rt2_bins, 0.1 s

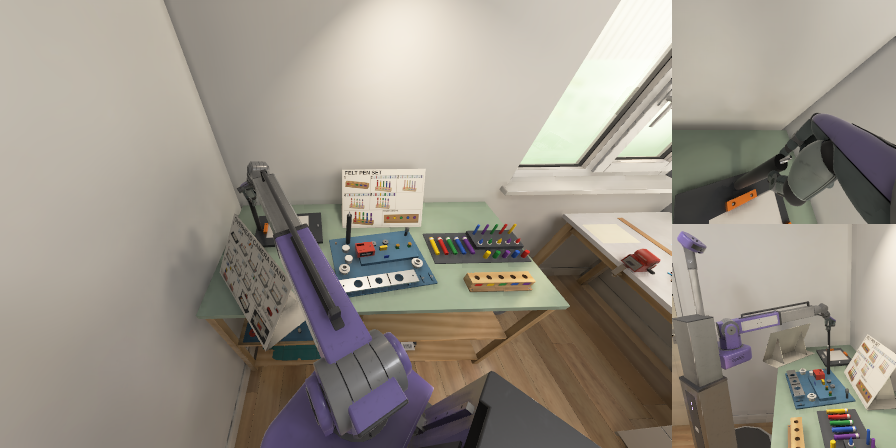R 852 -254 1021, 0 0 -100, 100 1 0, 8, tips 17 28 121, 15 67 122, 7 34 82, -8 30 75, -17 31 65. Base. Head -49 44. Camera 11 108 1667, 48 -54 -69, -75 -66 0

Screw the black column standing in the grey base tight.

0 128 128 128 128 128 128 235 123 130 128 132 126 128 128 128 128 128 128 128 128 128 128 128 128 128 128 128
